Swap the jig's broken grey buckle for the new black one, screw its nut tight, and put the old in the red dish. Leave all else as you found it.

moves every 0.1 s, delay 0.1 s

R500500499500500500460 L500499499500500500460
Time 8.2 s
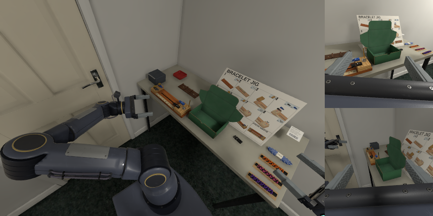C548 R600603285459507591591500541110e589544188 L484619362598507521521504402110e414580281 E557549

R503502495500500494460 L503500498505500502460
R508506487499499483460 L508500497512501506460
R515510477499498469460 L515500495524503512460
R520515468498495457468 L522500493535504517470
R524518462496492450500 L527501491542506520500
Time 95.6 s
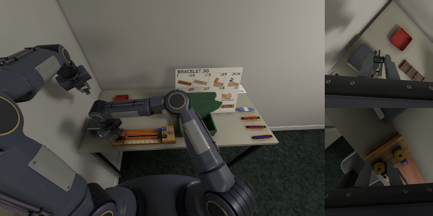C549 R436657329500600500538500592032e513587328 L404603367486592537576486563023e433534272 E497550

R501499499
hold
R501499499500500500468
hold
hold
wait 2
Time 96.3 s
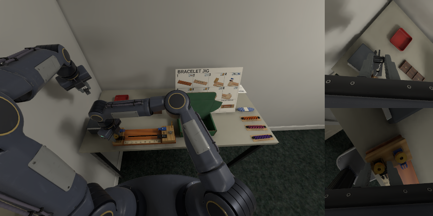C549 R436657329500600500533500594030e513588328 L404603367486592537576486563023e433534272 E497550

hold
R501499499500504501500e501503502
R501499499500524500500
R501499499500545500500
R501499499500556500500e499493497
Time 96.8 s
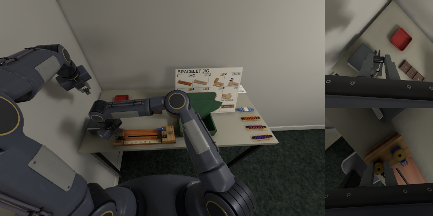C549 R436657329500600500553500585019e513588328 L404603367486592537576486563023e433534271 E497550

R501499499500559500500
R500499499500559500500
R500499498500558500500
R500499498500558500500e497492495
R500499498500559500500
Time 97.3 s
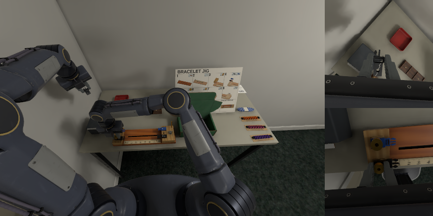C549 R436657329500600500600500496019e513582326 L404603367486592537576486563023e433534271 E497550

R500499498500559500500
R499499498500558500500e495491493
R499500498500558500500
R499500499500558500500
R499500499500559500500e495492493
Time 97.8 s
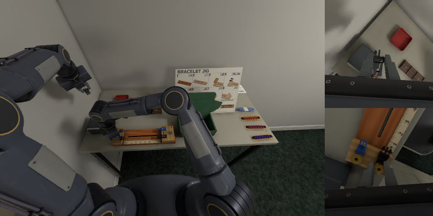C549 R436657329500600500545500411019e511577323 L404603367486592537576486563023e433534272 E497550

R499500499500559500500
R499500499500558500500
R499500499500559500500
R499500500500559500500
R499500500500558500500e495493491
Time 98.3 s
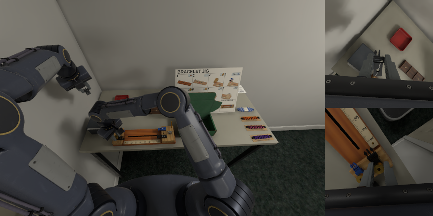C549 R436657329500600500444500417019e509572318 L404603367486592537576486563023e433534272 E497550

R499500500500558500500
R500500500500559500500
R500500500501559500500
R500500501501558500500
R501500501500559500500e493494489
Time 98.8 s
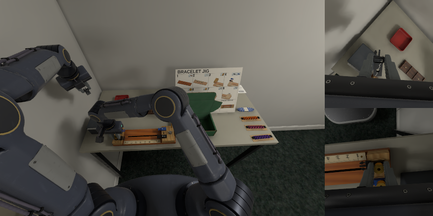C549 R436657329500600500400500508019e506567312 L404603368486592537576486563023e433534272 E497550

R501500501501558500500
R501500500501558500500
R501500500500554500500
R502500500500534499500e495499494
R502500500500514499500
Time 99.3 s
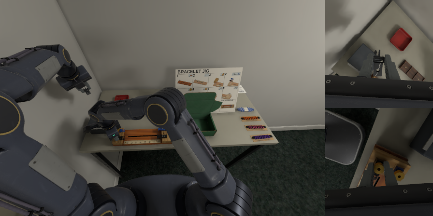C549 R435657329499600500453500588019e502563305 L404603368486592537576486563023e433534272 E497550

hold
hold
R502500500500500500513
hold
hold
hold
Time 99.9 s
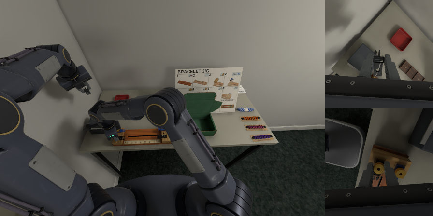C549 R436657329499600500458500591029e502563304 L404603368486592537576486563023e433534272 E497550

R501499499500496500500
R501499498500476500500
R501499499500455500500
R501499499501444500500
R501499499501442500500
